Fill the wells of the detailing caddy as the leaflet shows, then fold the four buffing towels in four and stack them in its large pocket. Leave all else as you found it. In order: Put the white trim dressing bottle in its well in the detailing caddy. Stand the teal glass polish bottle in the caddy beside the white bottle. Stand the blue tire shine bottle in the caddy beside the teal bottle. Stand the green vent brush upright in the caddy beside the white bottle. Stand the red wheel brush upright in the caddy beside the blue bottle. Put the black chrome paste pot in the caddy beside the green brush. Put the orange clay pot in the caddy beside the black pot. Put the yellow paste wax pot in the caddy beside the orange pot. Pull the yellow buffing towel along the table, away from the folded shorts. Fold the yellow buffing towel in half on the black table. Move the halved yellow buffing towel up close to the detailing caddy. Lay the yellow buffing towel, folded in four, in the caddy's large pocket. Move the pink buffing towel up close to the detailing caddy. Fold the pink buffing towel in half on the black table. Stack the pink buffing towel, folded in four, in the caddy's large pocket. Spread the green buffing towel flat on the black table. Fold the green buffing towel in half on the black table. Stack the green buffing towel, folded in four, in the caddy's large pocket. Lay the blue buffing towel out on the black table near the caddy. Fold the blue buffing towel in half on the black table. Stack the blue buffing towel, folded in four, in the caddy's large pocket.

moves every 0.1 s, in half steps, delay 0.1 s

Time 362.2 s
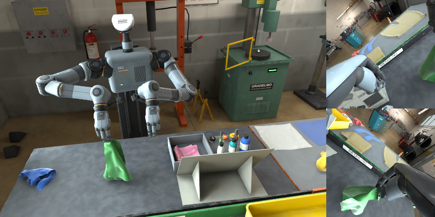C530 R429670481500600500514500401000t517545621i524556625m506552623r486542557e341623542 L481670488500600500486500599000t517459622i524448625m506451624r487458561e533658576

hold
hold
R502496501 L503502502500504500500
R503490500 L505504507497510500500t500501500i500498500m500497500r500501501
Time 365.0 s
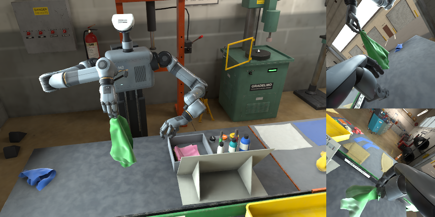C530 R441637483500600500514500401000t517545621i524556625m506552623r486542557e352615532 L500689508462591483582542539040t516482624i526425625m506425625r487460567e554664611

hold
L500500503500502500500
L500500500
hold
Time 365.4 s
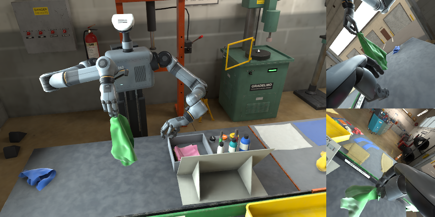C530 R441636483500600500514500401000t517545621i524556625m506552623r486542557e353615532 L501689509461590483583543535040t516482624i526425625m506425625r487460567e553664610

hold
hold
hold
hold
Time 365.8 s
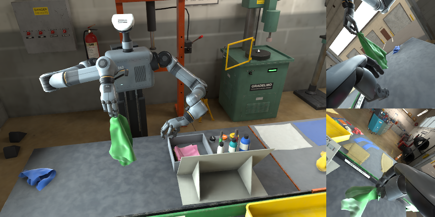C530 R441636483500600500514500401000t517545621i524556625m506552623r486542557e353615532 L501690509461590483583543535040t516482624i526425625m506425625r487460567e553664610

hold
hold
hold
hold
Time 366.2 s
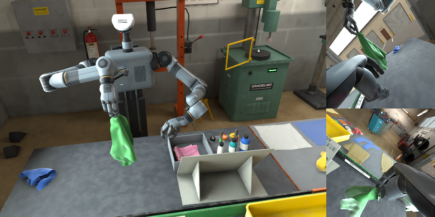C530 R441636483500600500514500401000t517545621i524556625m506552623r486542557e353615532 L501690509461590483583543535040t516482624i526425625m506425625r487460567e553664610

hold
hold
hold
hold
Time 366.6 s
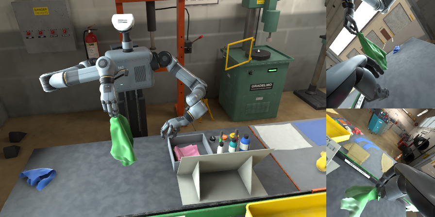C530 R441636483500600500514500401000t517545621i524556625m506552623r486542557e353615532 L501690509461590483583543535040t516482624i526425625m506425625r487460567e553664610

hold
hold
hold
hold
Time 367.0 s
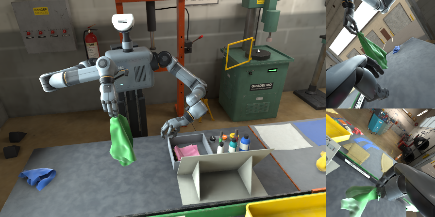C530 R441636483500600500514500401000t517545621i524556625m506552623r486542557e353615532 L501690509461590483583543535040t516482624i526425625m506425625r487460567e553664610

hold
L497498498503498502500t500499500i500501500m500501500
L493498492508494506500t501493499i500504499m500504499r500500499
L488496483515490510500t500498500i500503500m500503500r500501500
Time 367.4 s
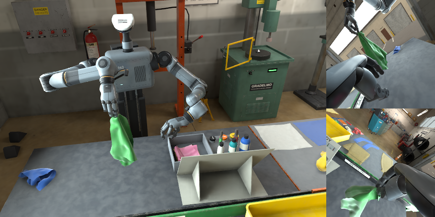C530 R441636483500600500514500401000t517545621i524556625m506552623r486542557e353615532 L501689509460590484582543537039t517481624i526426625m506425625r487460567e553664610

L486494476520488513500t501493499i500504499m500503499r500500499
R498500499501500498500 L484492472522486515500t501487497i499507499m500506498r500500497e494494472
L482492471522484517500t500501500i500499500m500499500r500500501
L481492472523484519500m500498501r500500501
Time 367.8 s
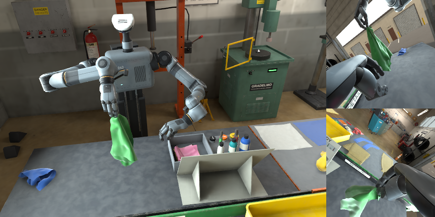C530 R441636483500600500514500401000t517545621i524556625m506552623r486542557e353615532 L497688504452587494574544551023t518471622i525432624m506431623r487460565e552664605

L483492473523484519500
L483492473523484516500
L483494473523484516500
L481494472523484516500
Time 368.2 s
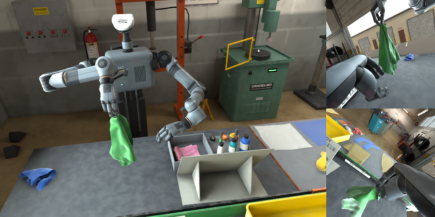C530 R441636483500600500514500401000t517545621i524556625m506552623r486542557e353615532 L493686498441581503561542567034t517478623i526428624m506428625r487460567e549664599

L482494471522484517500
L483494473522484517500
L483494473525484517500
L481492472523484516500
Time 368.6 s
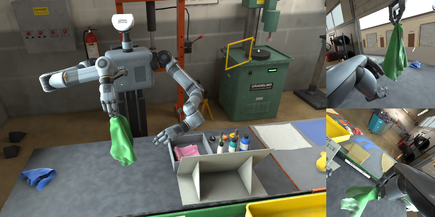C530 R441636483500600500514500401000t517545621i524556625m506552623r486542557e353615532 L488685492430571509547536581034t517478623i526428624m506428625r487460567e546664595

L480494474522484517500
L473496476522482517500
L468496479522484515500
L462498487518488512500
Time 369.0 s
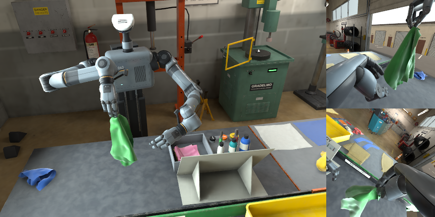C530 R441636483500600500514500401000t517545621i524556625m506552623r486542557e353615532 L483683486421560512532525591034t517478623i526428624m506428625r487460567e543664591

L460502496512492510500e495502496
L462504503
R502498501 L465504505502498501500
L465506508
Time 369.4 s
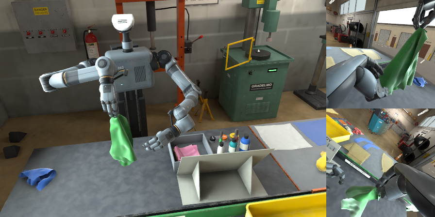C530 R441636483500600500514500401000t517545621i524556625m506552623r486542557e353615532 L474683486417554512527520594034t517478623i526428624m506428625r487460567e541665590

L465504508
L467504507
L469504506
L477504507
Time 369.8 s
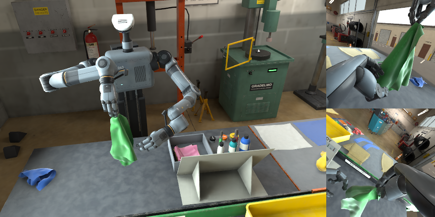C530 R441636483500600500514500401000t517545621i524556625m506552623r486542557e353615532 L467685487417554512526519594034t517478623i526428624m506428625r487460567e540666590

L486502504
L493500502
hold
hold
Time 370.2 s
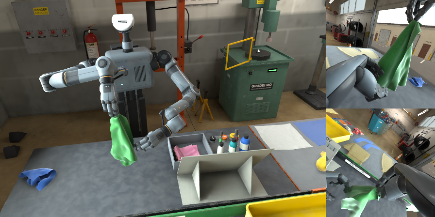C530 R441636483500600500514500401000t517545621i524556625m506552623r486542557e353615532 L464685488417554512526519594034t517478623i526428624m506428625r487460567e539667590

hold
hold
hold
hold
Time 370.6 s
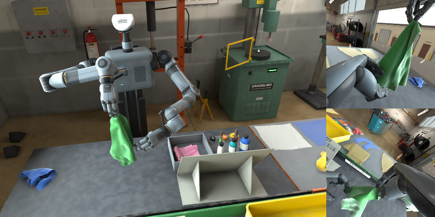C530 R441636483500600500514500401000t517545621i524556625m506552623r486542557e353615532 L464685488417554512526520594034t517478623i526428624m506428625r487460567e539667590

hold
L499500502
L493500505
L487502510
L483502512
L480502512
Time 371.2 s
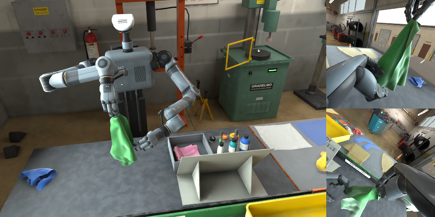C530 R441636483500600500514500401000t517545621i524556625m506552623r486542557e353615532 L463685489417554512526519594034t517478623i526428624m506428625r487460567e539667591

L477504513
L476504514
L479502514
L479502514
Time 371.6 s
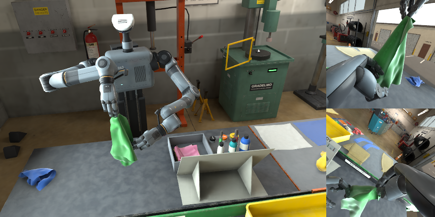C530 R441636483500600500514500401000t517545621i524556625m506552623r486542557e353615532 L458686492417554512526519594034t517478623i526428624m506428625r487460567e539668592

L480502512
L485502509
L491502505
hold
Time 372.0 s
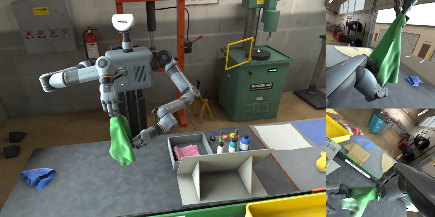C530 R441636483500600500514500401000t517545621i524556625m506552623r486542557e353615532 L454686494417554512526520594034t517478623i526428624m506428625r487460567e539669593

hold
hold
hold
hold
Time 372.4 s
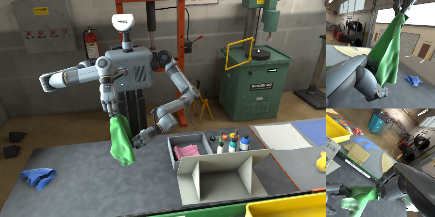C530 R441636483500600500514500401000t517545621i524556625m506552623r486542557e353615532 L453686494417554512526520594034t517478623i526428624m506428625r487460567e539669593

hold
Lt500495500i500504500m500505500
hold
Li500504500m500505500
Lt500497500i500504500m500505500
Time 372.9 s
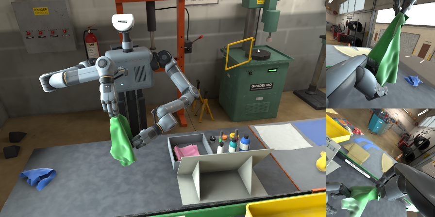C530 R441636483500600500514500401000t517545621i524556625m506552623r486542557e353615532 L453686494417554512526520594027t517475623i526431624m506432625r487460567e539669593

Lt500497500i500504500m500505500
Li500504500m500505500
Lt500497500i500504500m500505500
Lt500497500i500504500m500505500
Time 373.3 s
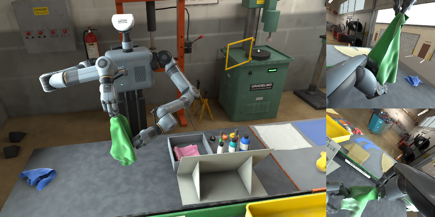C530 R441636483500600500514500401000t517545621i524556625m506552623r486542557e353615532 L453686494417554512526520594019t517472623i525435624m506438625r487460567e539669593

Lt500497500i500504500m500505500
Lt500496500i500505500m500505500
Li500505500m500505500
Lt500496500i500505500m500506500
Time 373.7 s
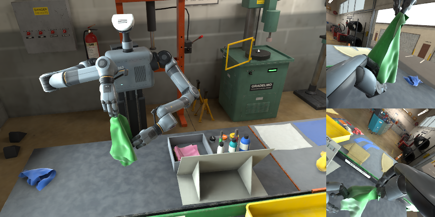C530 R441636483500600500514500401000t517545621i524556625m506552623r486542557e353615532 L453686494417554512526520594009t517468623i525441625m506444625r487460567e539669593

Lt500496500i500505500
Lt500496500i500505500
Lt500496500i500505500m500502500
Lt500496501i499506500m500504500
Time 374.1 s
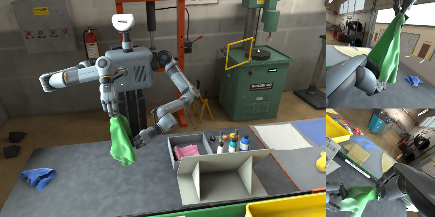C530 R441636483500600500514500401000t517545621i524556625m506552623r486542557e353615532 L453686494417554512526520594000t517464623i524446625m506448625r487460567e539669593

Lt500495500i499506499
Lt500493499m500504499
Lt500495499i500504499
Lt501485495i499508497m500508496r500500499
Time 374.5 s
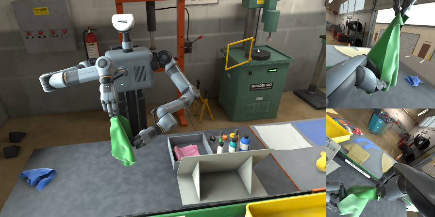C530 R441636483500600500514500401000t517545621i524556625m506552623r486542557e353615532 L453686494417554512526520594000t517464625i524449625m506450626r487460567e539669593

Lt503475491i499513495m500512493r500500497
Lt504469486i499516493m500515491
Lr500500497
Lr500500497
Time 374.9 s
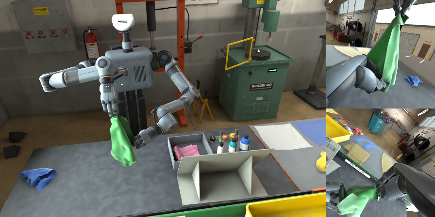C530 R441636483500600500514500401000t517545621i524556625m506552623r486542557e353615532 L453686494417554512526520594000t517462624i524450625m506452625r487460564e539669593

Lt504471487r500500497
Rt502517492 Lr500500497
Lr500500497
hold
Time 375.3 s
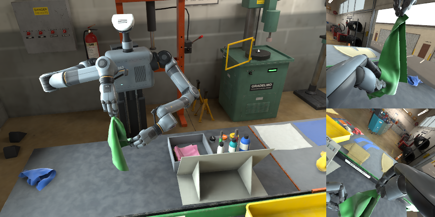C530 R441636483500600500514500401000t518546621i524554624m506552624r486542557e353615532 L453686494417554512526519594000t516461624i524450625m506452625r487460560e539669593

Lr500499498
Lr500499498
hold
Lr500499499
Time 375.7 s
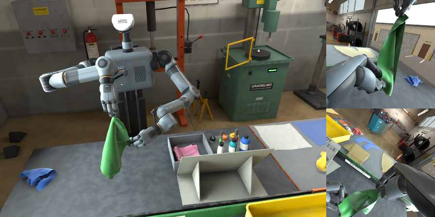C530 R441636483500600500514500401000t518546621i524554624m506552624r486542557e353615532 L453686494417554512526520594000t516461624i524450625m506452625r487459558e539669593

hold
Lr500499499
hold
hold
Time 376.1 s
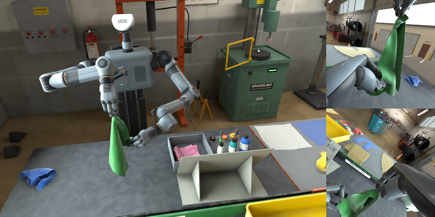C530 R441636483500600500514500401000t518546621i524554624m506552624r486542557e353615532 L453686494417554512526519594000t516461624i524450625m506452625r486458557e539669593

hold
hold
hold
hold
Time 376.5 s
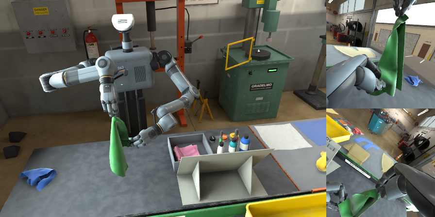C530 R441636483500600500514500401000t518546621i524554624m506552624r486542557e353615532 L453686494417554512526519594000t516461624i524450625m506452625r486458556e539669593

hold
hold
hold
hold
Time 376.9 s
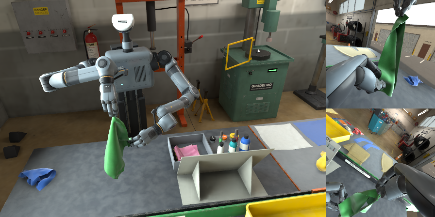C530 R441636483500600500514500401000t518546621i524554624m506552624r486542557e353615532 L453686494417554512526519594000t516461624i524450625m506452625r486458556e539669593

hold
hold
hold
hold
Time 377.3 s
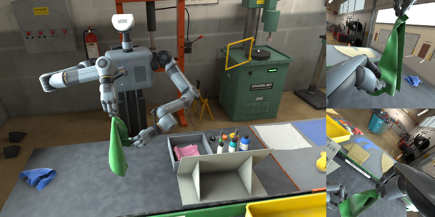C530 R441636483500600500514500401000t518546621i524554624m506552624r486542557e353615532 L453686494417554512526519594000t516461624i524450625m506452625r486458556e539669593

hold
hold
hold
hold
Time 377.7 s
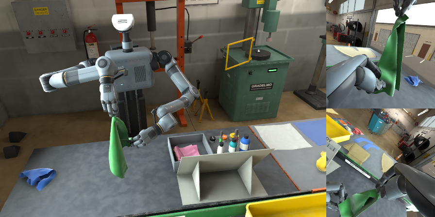C530 R441636483500600500514500401000t518546621i524554624m506552624r486542557e353615532 L453686494417554512526519594000t516461624i524450625m506452625r486458556e539669593

hold
hold
hold
hold
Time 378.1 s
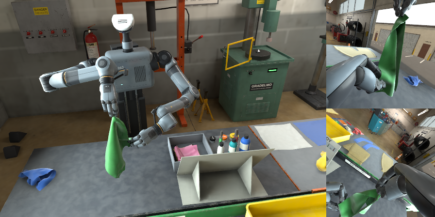C530 R441636483500600500514500401000t518546621i524554624m506552624r486542557e353615532 L453686494417554512526519594000t516461624i524450625m506452625r486458556e539669593

hold
hold
hold
hold
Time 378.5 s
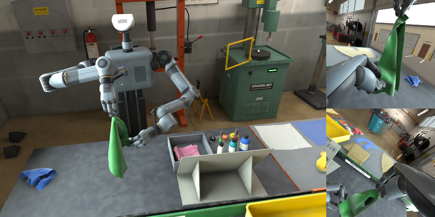C530 R441636483500600500514500401000t518546621i524554624m506552624r486542557e353615532 L453686494417554512526519594000t516461624i524450625m506452625r486458556e539669593

hold
hold
hold
hold
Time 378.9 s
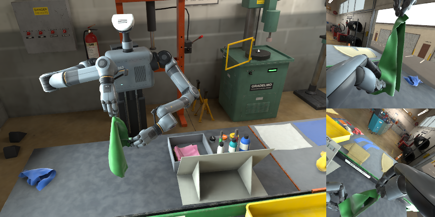C530 R441636483500600500514500401000t518546621i524554624m506552624r486542557e353615532 L453686494417554512526519594000t516461624i524450625m506452625r486458556e539669593

hold
hold
hold
hold
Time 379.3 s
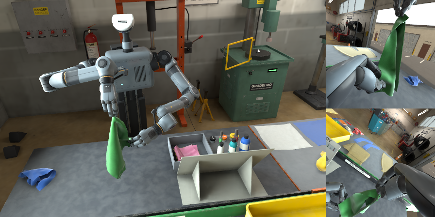C530 R441636483500600500514500401000t518546621i524554624m506552624r486542557e353615532 L453686494417554512526519594000t516461624i524450625m506452625r486458556e539669593

hold
hold
hold
hold
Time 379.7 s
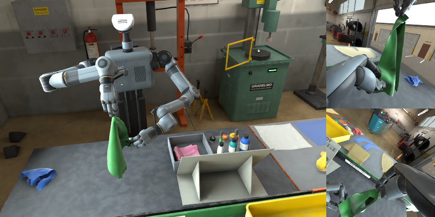C530 R441636483500600500514500401000t518546621i524554624m506552624r486542557e353615532 L453686494417554512526519594000t516461624i524450625m506452625r486458556e539669593

hold
hold
hold
hold
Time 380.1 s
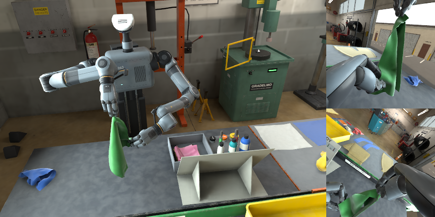C530 R441636483500600500514500401000t518546621i524554624m506552624r486542557e353615532 L453686494417554512526519594000t516461624i524450625m506452625r486458556e539669593

hold
hold
hold
hold
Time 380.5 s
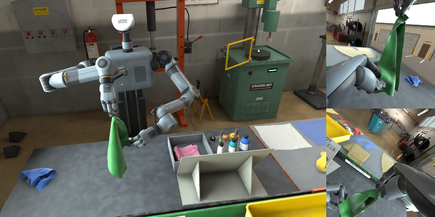C530 R441636483500600500514500401000t518546621i524554624m506552624r486542557e353615532 L453686494417554512526519594000t516461624i524450625m506452625r486458556e539669593

hold
hold
hold
R496502499 L503498500500498497500
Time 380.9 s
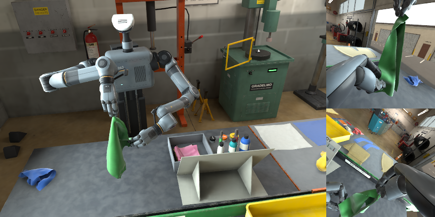C530 R441636483500600500514500401000t518546621i524554624m506552624r486542557e353615532 L453686494417554512526519594000t516461624i524450625m506452625r486458556e539669593

R494502495 L508496496499496494500
R489504491 L513494493502494488500
R484508488 L517490491502492484500
R481510485 L520488488502492481500e520472491
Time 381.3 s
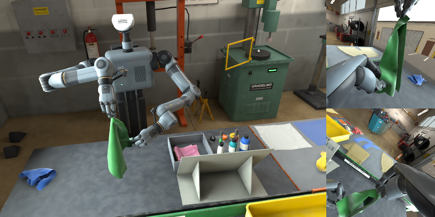C530 R440637482500600500514500401000t518546621i524554624m506552624r486542557e352615532 L456686493420559510524517595000t516461624i524450625m506452625r486458556e540668592

R481510485 L520488488502492481500
R484512485 L521484486502490481500
R484514485 L520486488502490481500
R484514485e491496508 L518484487501490480500
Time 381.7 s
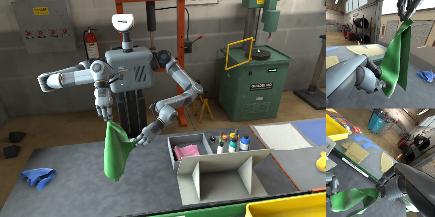C530 R436639478500600500514500401000t518546621i524554624m506552624r486542557e350616534 L461683490429570506520512597000t516461624i524450625m506452625r486458556e544663590

R484514485 L518484487502490478500
R486514486 L517484485503492480500
R487516487 L517484485502492481500
R487516487 L517482485502490481500
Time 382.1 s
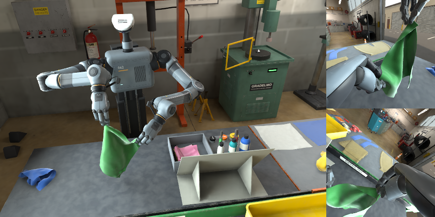C530 R432643475500600500514500401000t518546621i524554624m506552624r486542557e347616536 L465680487440580503515508599000t516461624i524450625m506452625r486458556e545658587

R487518487 L517482485501490480500
R487518487 L515482484502492478500
R488516486 L512482484503492480500
R488518486499500502500 L512482484502490481500
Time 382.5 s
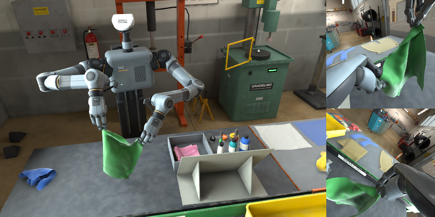C530 R430646472500600500514500401000t518546621i524554624m506552624r486542557e346617537 L469676483452588500509505599000t516461624i524450625m506453624r486458556e544654583

R490520487 L512482484502490481500
R492518488 L512478484502490481500
R492518488 L511478483503490480500
R492522488 L508480483502492478500
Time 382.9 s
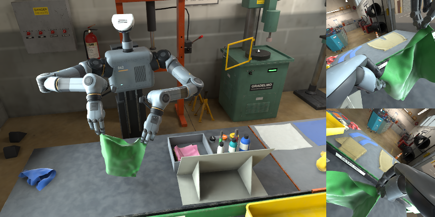C530 R428651469500600500514500401000t518546621i524554624m506552624r486542557e345618538 L472672480465594499502502600000t516461624i524450625m506453624r486458556e543649578

R493522489 L508478483501492480500
R493520489 L509478482502490481500
R496520489 L508480483502490481500
R496522489 L507478482503492480500
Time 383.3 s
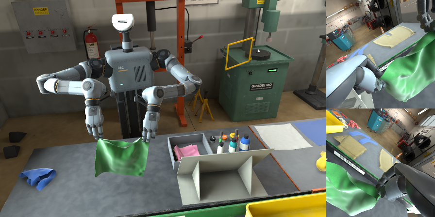C530 R426655466500600500514500401000t518546621i524554624m506552624r486542557e345620538 L475668476480598498495501600000t516461624i524450625m506453624r486458556e539643572

R496522489 L507478482503492480500
R499522489 L504478483502492481500
R499520492 L502480484501492483500
R498516493 L503486490501494486500
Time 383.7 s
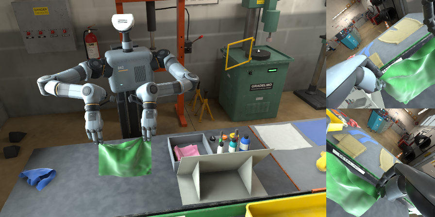C530 R425660464500600500514500401000t518546621i524554624m506552624r486542557e345622538 L476664472494600500489500599000t516461624i524450625m506453624r486458556e534636566

R501510496 L502492494500496490500
L500494497
hold
hold
